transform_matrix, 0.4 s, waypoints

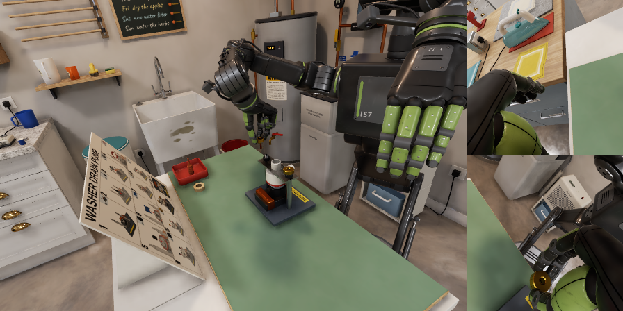R 393 -260 183, 1 1 -100, -100 -3 -1, 19, tips 15 30 124, 24 63 126, 5 64 125, -10 43 56, -22 42 51. L 528 94 304, 0 0 -100, -100 0 0, 96, tips 15 12 123, 21 -106 124, 4 -106 125, -13 -107 122, -28 -104 102. Base. Camera 911 131 496, -62 -61 -49, -64 76 -12
right matrix: 0.028 -1.000 0.008 0.393 -1.000 -0.028 0.011 -0.260 -0.010 -0.008 -1.000 0.183; gripper: 0.019; thumb: 0.015 0.030 0.124; index: 0.024 0.063 0.126; middle: 0.005 0.064 0.125; ring: -0.010 0.043 0.056; little: -0.022 0.042 0.051
left matrix: 0.001 -1.000 -0.003 0.528 -1.000 -0.001 0.003 0.094 -0.003 0.003 -1.000 0.304; gripper: 0.096; thumb: 0.015 0.012 0.123; index: 0.021 -0.106 0.124; middle: 0.004 -0.106 0.125; ring: -0.013 -0.107 0.122; little: -0.028 -0.104 0.102
base: 0.000 0.000 0.000

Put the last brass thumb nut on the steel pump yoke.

right matrix: 0.369 -0.929 0.007 0.419 -0.929 -0.369 0.018 -0.220 -0.014 -0.013 -1.000 0.169; gripper: 0.005; thumb: 0.017 0.043 0.120; index: 0.023 0.055 0.124; middle: 0.005 0.058 0.123
left matrix: 0.001 -1.000 -0.002 0.527 -1.000 -0.001 0.002 0.096 -0.002 0.002 -1.000 0.304
